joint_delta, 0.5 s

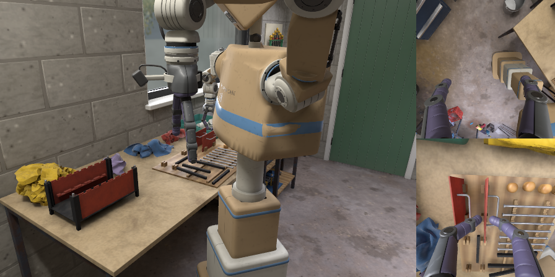R joints 85 123 -122 72 -55 14 -91, -61 -705 136, 0 1 -100, -68 73 0, 12, tips 0 -15 146, 0 14 146. L joints 157 42 -135 110 -84 45 -129, 320 360 469, 0 0 -100, 0 -100 0, 126, tips 0 75 146, 0 -74 147. Torso joints 633. Base. Camera 432 899 672, -27 -90 -34, -96 28 1

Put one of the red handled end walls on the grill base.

R544489435486534487506501t500499500i500500500 L500499501500500500501500 B500500500
